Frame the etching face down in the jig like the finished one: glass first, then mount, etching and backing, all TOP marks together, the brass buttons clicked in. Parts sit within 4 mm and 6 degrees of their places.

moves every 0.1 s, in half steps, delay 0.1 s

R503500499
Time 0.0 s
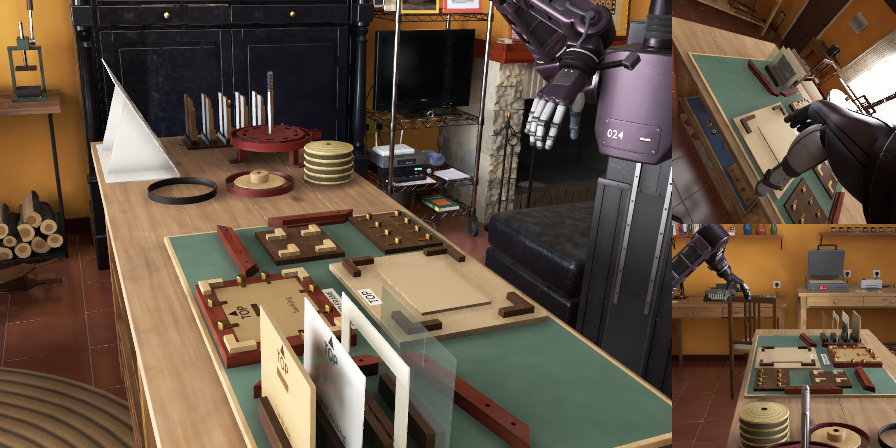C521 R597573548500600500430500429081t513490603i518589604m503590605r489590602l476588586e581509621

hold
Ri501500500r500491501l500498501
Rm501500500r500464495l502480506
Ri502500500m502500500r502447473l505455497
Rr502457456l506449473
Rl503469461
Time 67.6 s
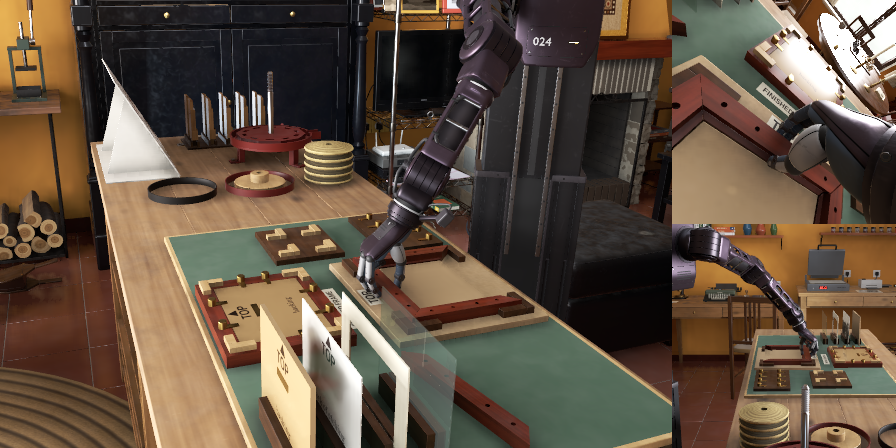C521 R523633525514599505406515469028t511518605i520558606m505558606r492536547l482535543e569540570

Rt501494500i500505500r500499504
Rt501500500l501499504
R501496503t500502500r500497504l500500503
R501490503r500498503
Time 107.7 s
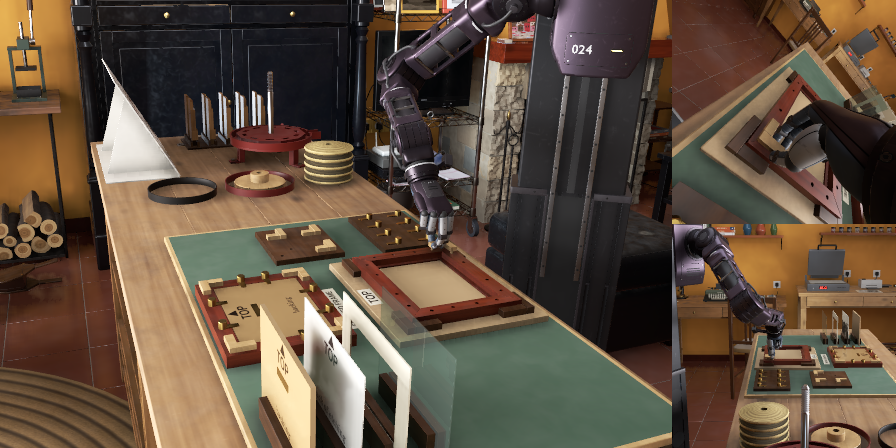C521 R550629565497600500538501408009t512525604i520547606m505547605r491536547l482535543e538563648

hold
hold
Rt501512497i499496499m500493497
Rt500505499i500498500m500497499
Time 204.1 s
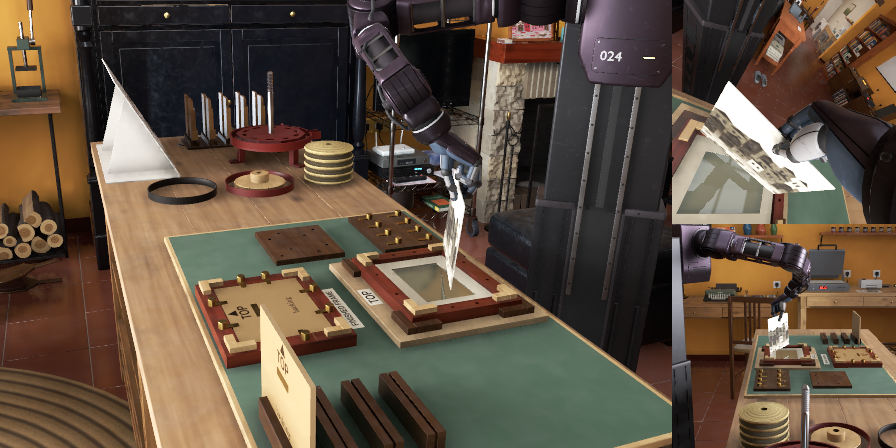C521 R554596537500600499600501506000t513535604i520546605m505544606r491536547l482535543e518528593

R515516501497482501500
R511516500498488499500
R506516500
R506514502
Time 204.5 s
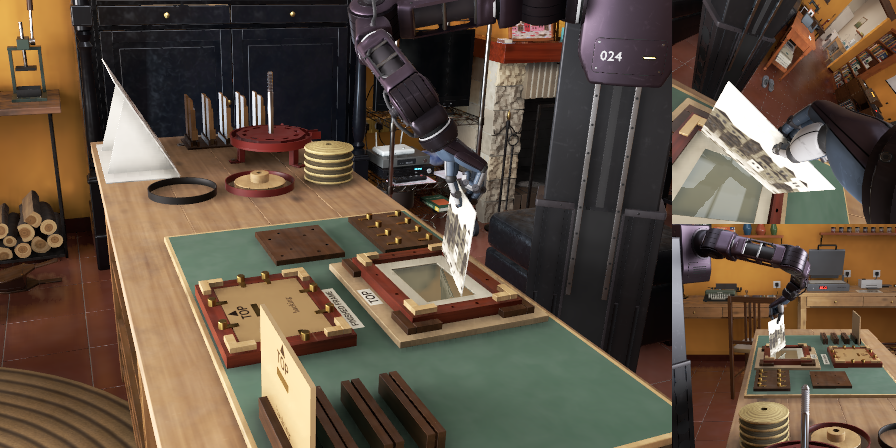C521 R555599537500600498599500513000t513535604i520546605m505544606r491536547l482535543e519530590

R508510503500494500500
R511506504499488502500
R517504506499478502500
R524502509500472500500
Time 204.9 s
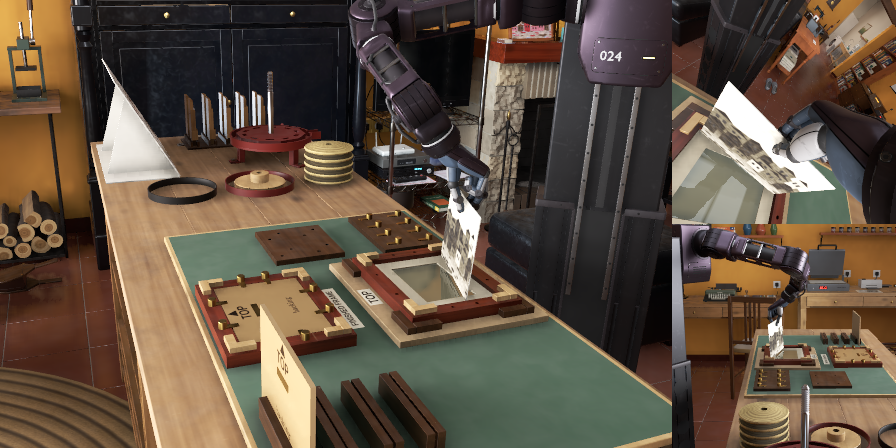C521 R557601538500600498598501521000t513535604i520546605m505544606r491536547l482535543e519531589

R526500509500470500500
R524500511500472500500
R520500509500478500500
R515502505500486500500
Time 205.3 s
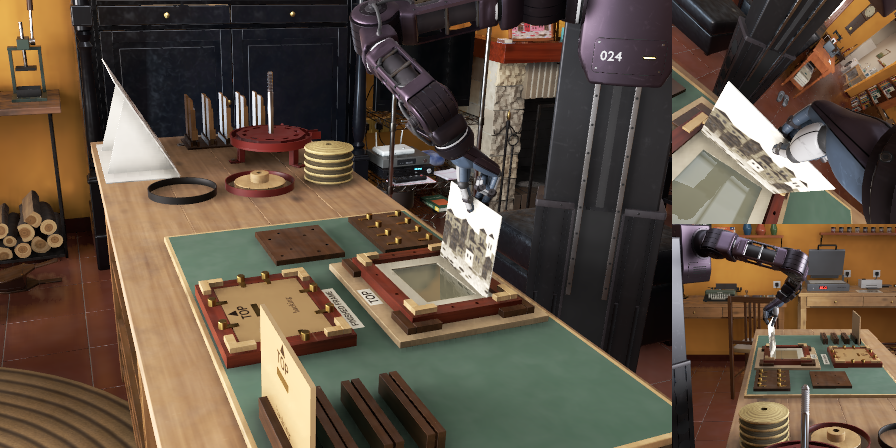C521 R562601539500600498592501539000t513535604i520546605m505544606r491536547l482535543e520533585

R509504503502492501500
hold
hold
hold
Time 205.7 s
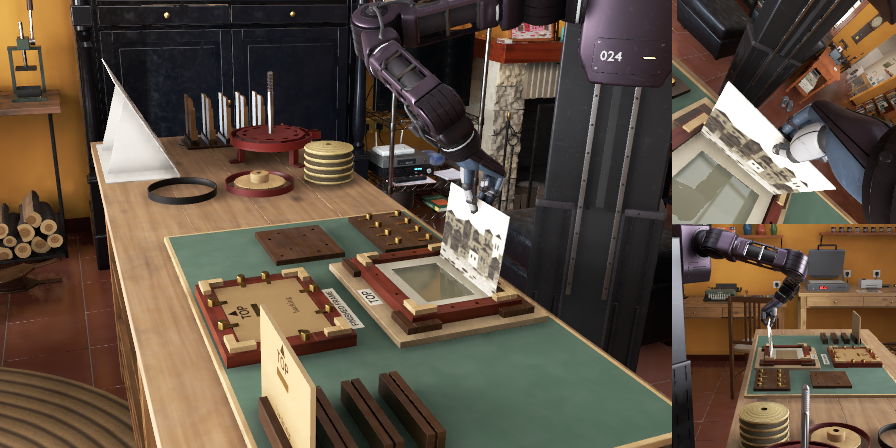C521 R562601540500600499591500542000t513536604i520546605m505544606r491536547l482535543e520533584

R495500496500506500500t500507498i499496499m500497499
R488502493500510500500t500501500i500499500m500499500
R482504491500518500500t500498500i500502500m500502500
R479506488500526500500t500500499i500501500m500500499e497488509
R474506484501534498500t500499500i500503500m500502500e496490516
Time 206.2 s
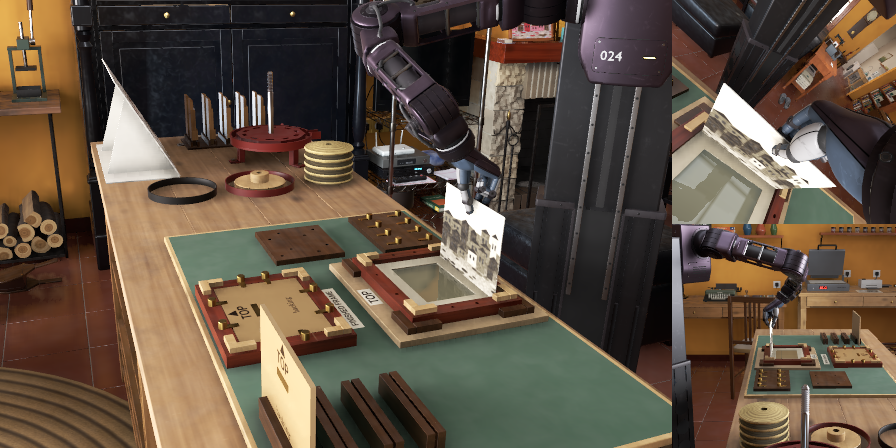C521 R560602539500600499594500534000t513533605i520546605m505546606r491536547l482535543e519532586

R472506484501538498500t500500499i500501500m500500499e498494518
R471510481501542496500t500488500i500511500m500513500r500500501l500500501e498496516
R468512478503548492500t500491499i500504500m500509499r501497503l500500503e499498515
R466514477500550487500t500486500i500510500m500513500r500498505l500498504
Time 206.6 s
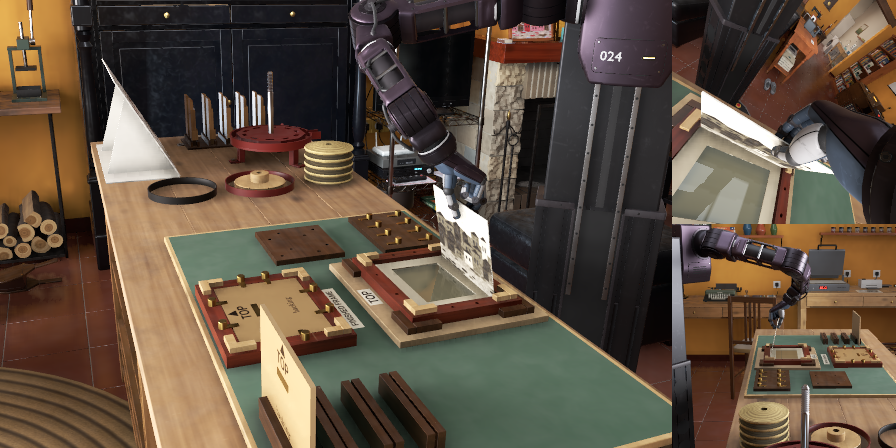C521 R554604535502600499600498508012t513528604i520553605m505552605r491536547l481535544e519531589

R464518476499550485500t500495500i500504500m500504500r500499503l500499502
R464522476497550484500t500493500i500508500m500506500r500501504l501498503
R464524476496550482500r500501503
R464526476493548483500t500494500i500506500m500505500l501499502
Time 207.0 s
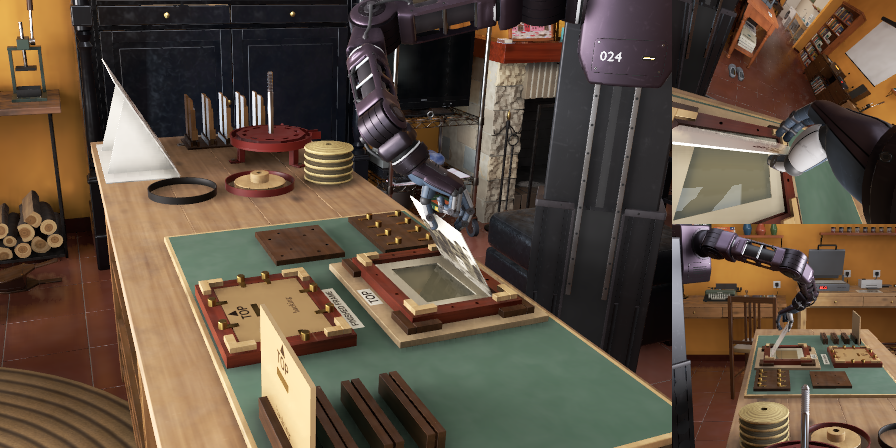C521 R546608530513599497595487473030t513518604i520560605m505561605r492534552l482533548e519533592

R466528477493544485500t500495500i500505500m500505500r500500502l500500502
R467530480492540487500t500495500i500505500m500505500
R471532481491536488500t500495500i500505500m500505500
R474532484493528491500t500495500i500505500m500504500
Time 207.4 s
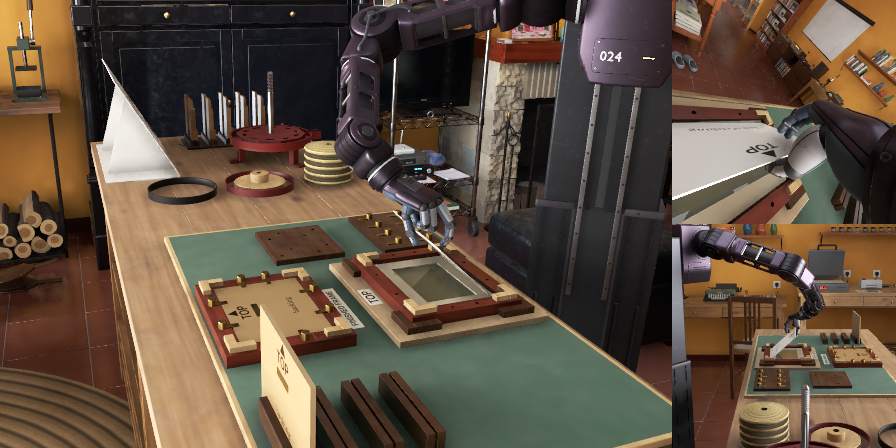C521 R539613526521597487581475447042t513512604i520567605m505567605r492534555l482533550e521538593

R478534486496522494500e513536500
R483534489498514499500e513538498
R487536495e515538495
R491532497500502500500e516536491
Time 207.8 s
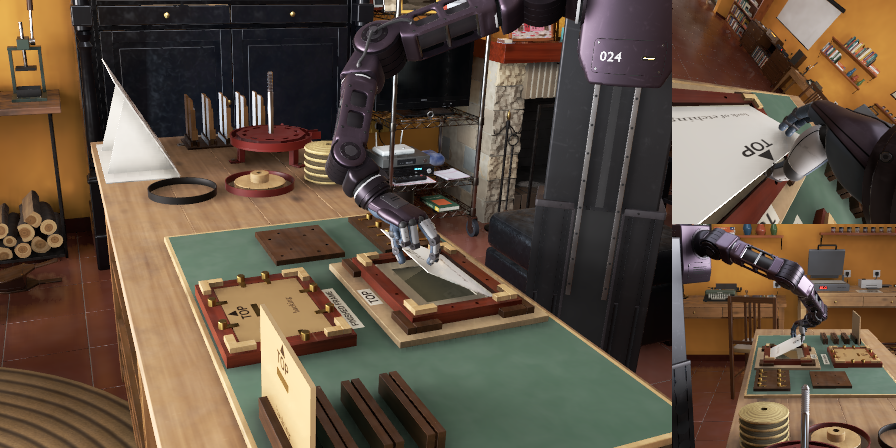C521 R535620523522596481572471438050t512508604i520571605m505570605r492534555l482533550e523545592

R492530499e516534491
R494528500e514530490
R496524499499500502500e513524492
R499514497e510518495
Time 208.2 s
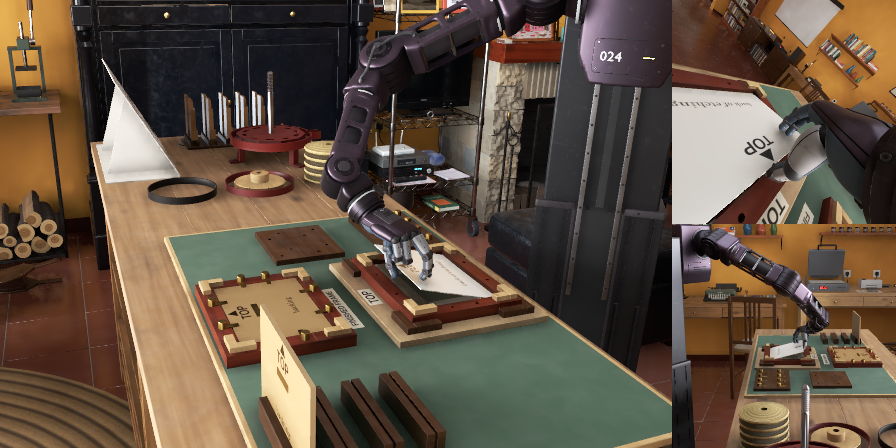C521 R533627522523595481572470437050t512508604i520571605m505570605r492534555l482533550e526551590

R496506499e508512496
R496504499e506510496
R495504496t499499501e506510496
R493500495t498498501e503508497
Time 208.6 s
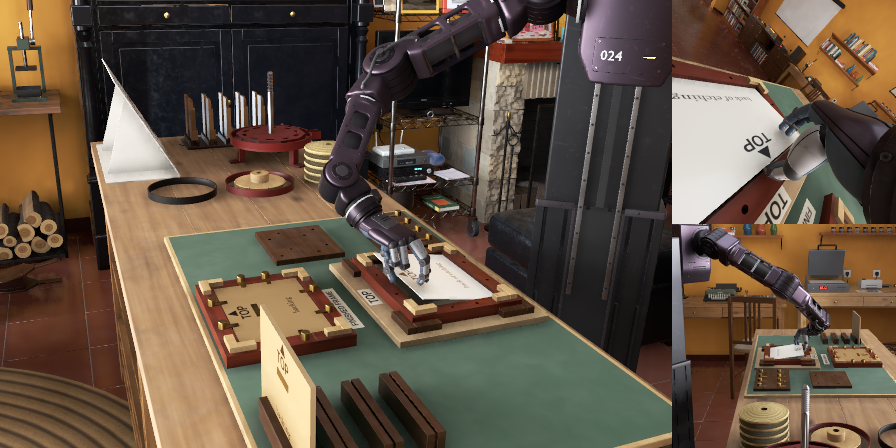C521 R532627522522596481572471437048t514510604i520571605m505570605r492534555l482533550e527553589

R491498495t497497501e503506497
R495498496t497496500
Rt497496500
Rt497496499
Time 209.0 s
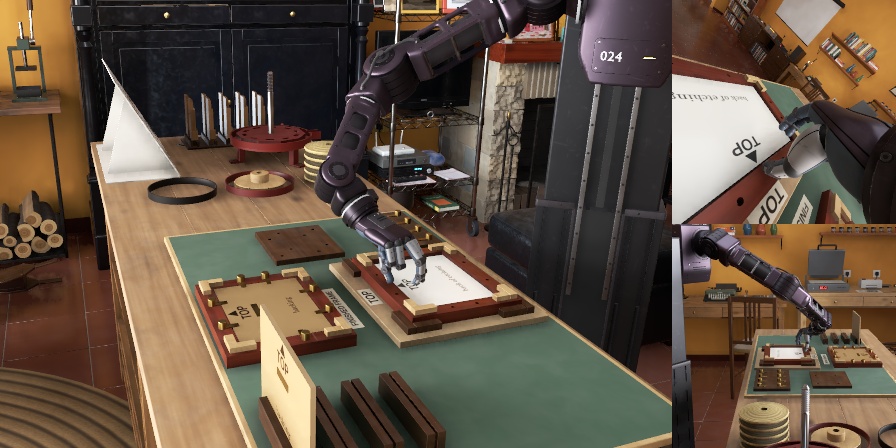C521 R530627522522596481572471437049t513509605i520571605m505570605r492534555l482533550e527553589

hold
Rt498496499
R501492498
R499480496500502500500
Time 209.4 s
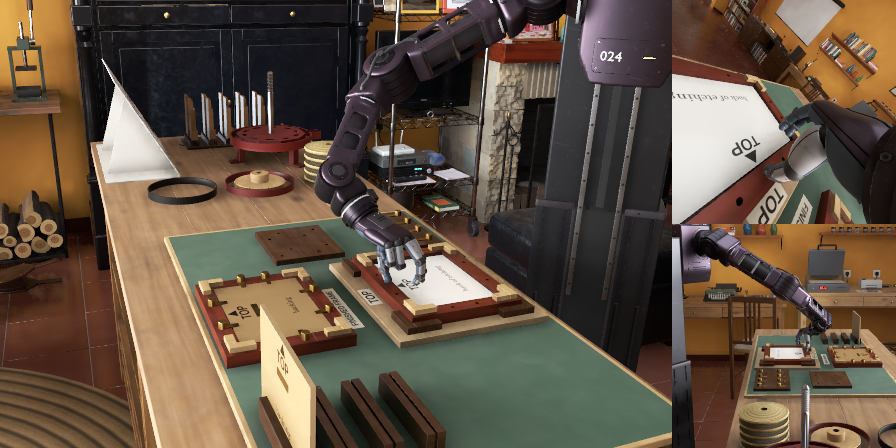C521 R530626521522596481572471437052t511506604i520571605m505570605r492534555l482533550e527553589

R491468495500506500500t501513501i500488500m500488500
R478460496502516501500
R456450499503530503500t501512500i500488500m500488500
R430440498507548505500t501504500m500495500
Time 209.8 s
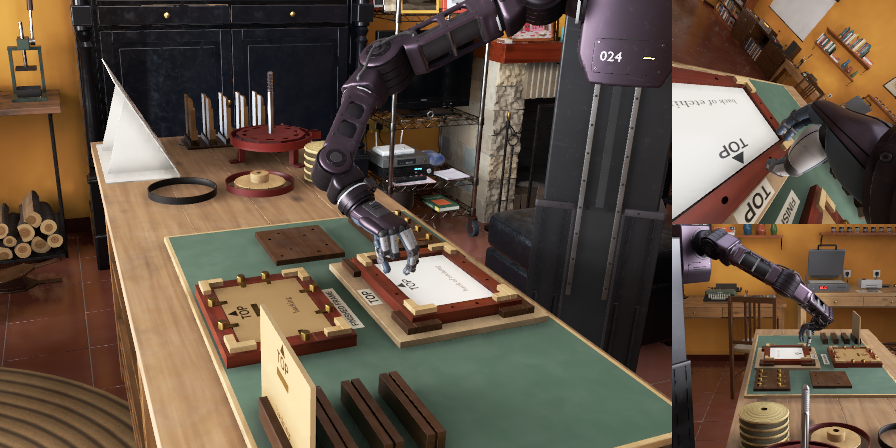C521 R523618521518596480563473427027t512518605i520558605m505558605r492534555l482533550e524548593

R412430496509564505500t500504500
R404428495509574505500t501500500m500499500
R404430495511578506500t501505499i500497499m500497499
R411436494511578504500t500502500i500499500m500499500
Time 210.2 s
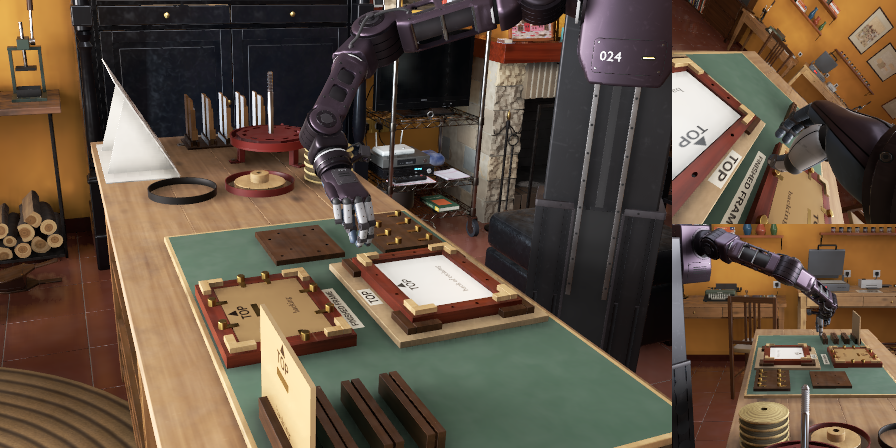C521 R506606520506598481526480406023t513521605i520556605m505556605r492534555l482533550e520535601

R418442492510576501500i500501500
R428448493509568499500m500501500
R436452494509562499500i500501500m500501500
R432450495510564497500
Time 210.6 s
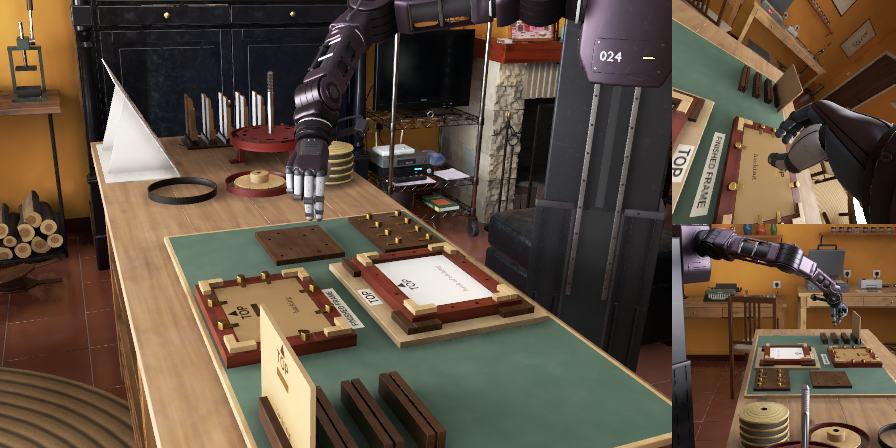C521 R489594519497599488475487404022t513522605i520556605m505556605r492534555l482533550e519526602

R420444492510574497500e496486482
R407436492510582497500e495492466
R399430491510584495500
R398432493508580495500
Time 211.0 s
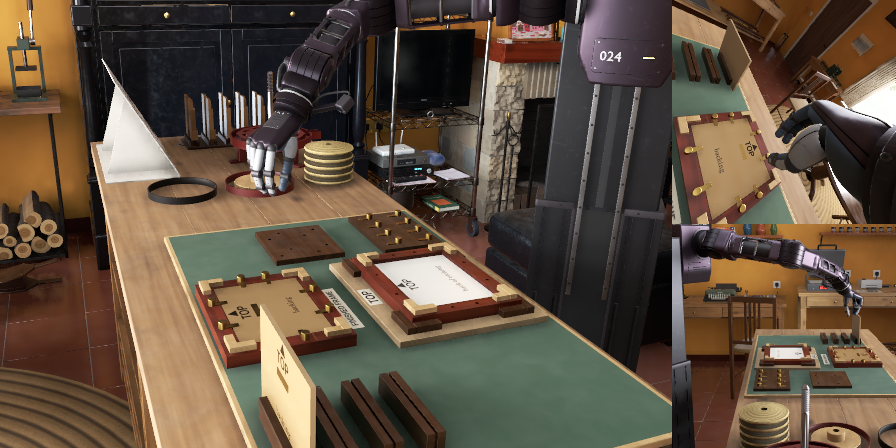C521 R472583518496600495433494426022t513522605i520556605m505556605r492534555l482533550e518524596

R403434493506570494500
R415442495506558494500
R431452497504544495500
R458468498503528497500
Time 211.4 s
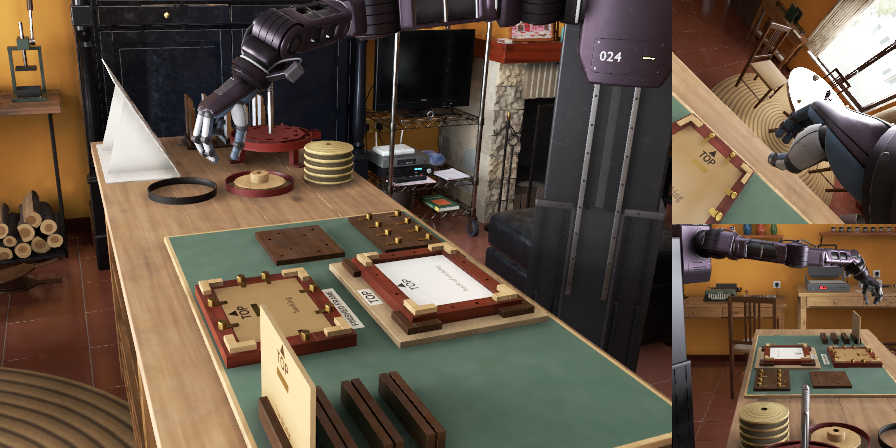C521 R454572517500600499409500458022t513522605i520556605m505556605r492534555l482533550e519524580

R483486500
hold
R504500501
hold
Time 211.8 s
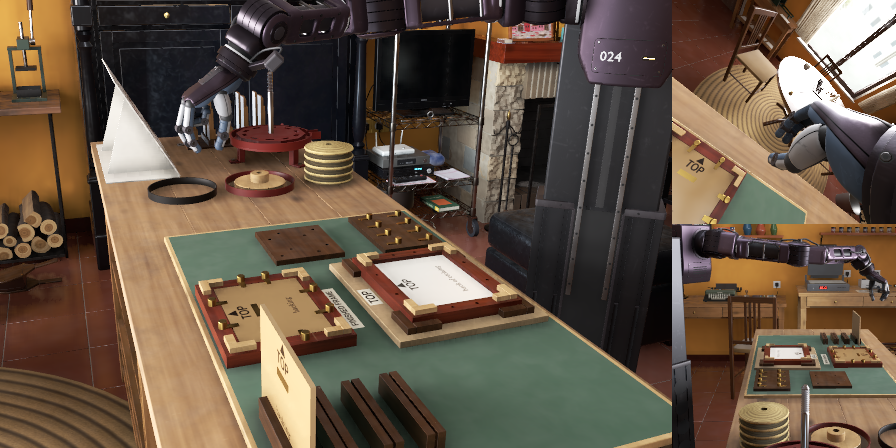C521 R452570517500600500407500463022t513522605i520556605m505556605r492534555l482533550e519524576

B501501500
B507506500
B517514500
B528524499
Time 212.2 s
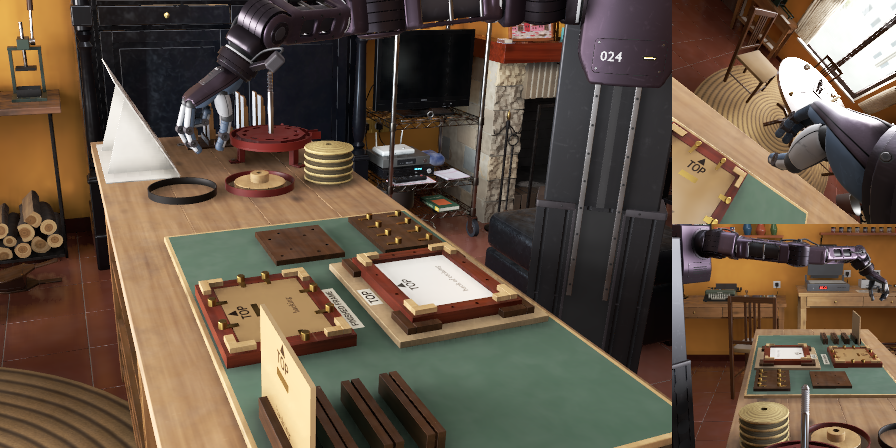C521 R453570514500600500407500463022t513522605i520556605m505556605r492534555l482533550e521524572

B537532499
B543537499
B546540499
B545540499
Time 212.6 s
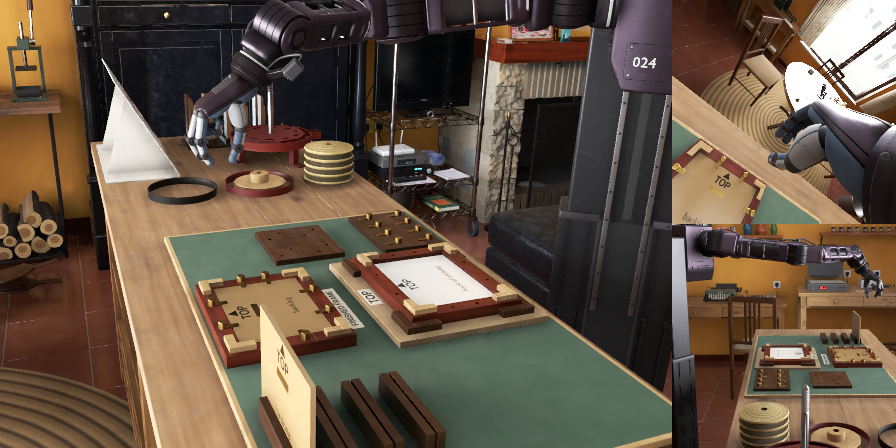C521 R462570492500600500407500463022t513522605i520556605m505556605r492534555l482533550e529524551

B542537499
B535530500
B526522500
B516513500
